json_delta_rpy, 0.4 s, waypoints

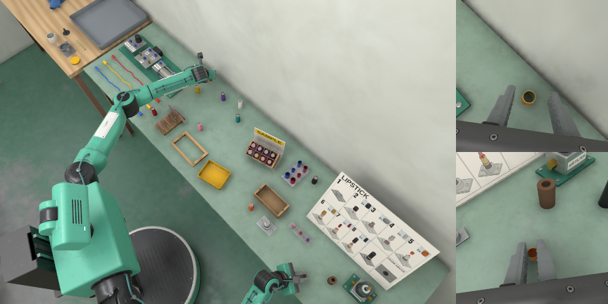R 705 -418 33, 76 -19 -62, -25 -97 -2, 13. L 780 694 66, 39 53 -75, 81 -59 1, 46. Base. Camera 443 -468 1490, 14 43 -89, 90 -43 -7

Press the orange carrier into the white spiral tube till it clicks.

{"right": {"position": {"x": -24.5, "y": 63.2, "z": 37.1}, "rotation": {"roll": -0.2, "pitch": -0.3, "yaw": 4.6}, "grip": 0.00}, "left": {"position": {"x": -0.2, "y": 0.2, "z": 0.0}}, "base": {"forward": 0.0, "left": 0.1, "turn_left": 0.0}}
